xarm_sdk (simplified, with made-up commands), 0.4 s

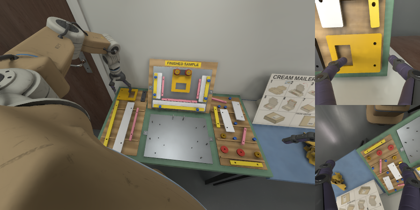R 417 -222 294, 0 0 -100, 0 100 0, 126, tips 0 -74 146, 0 74 147. L 360 593 56, 0 -1 -100, -56 83 -1, 84, tips 0 51 146, 0 -50 147. Base. Head 40 52. Camera 75 51 630, 47 39 -79, 64 -77 0
right.set_servo_cartesian([416.7, -222.0, 293.7, -179.9, -0.1, 180.0])
right.set_gripper_position(850)
right.move_thumb(0.0, -74.4, 146.1)
right.move_index(0.0, 73.6, 146.7)
left.set_servo_cartesian([359.8, 593.5, 55.6, -179.7, -0.4, -145.7])
left.set_gripper_position(564)
left.move_thumb(0.0, 50.6, 146.3)
left.move_index(0.0, -49.7, 146.8)
base.move(0.0, 0.0, 0.0)
head.move(40.0, 52.0)

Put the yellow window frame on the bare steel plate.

right.set_servo_cartesian([416.3, -222.0, 293.9, -180.0, -0.1, 180.0])
left.set_servo_cartesian([361.8, 592.5, 55.5, -179.7, 0.0, -145.7])
left.set_gripper_position(567)
left.move_thumb(0.0, 50.4, 146.3)
left.move_index(0.0, -50.5, 146.7)
base.move(0.1, 0.0, 0.0)
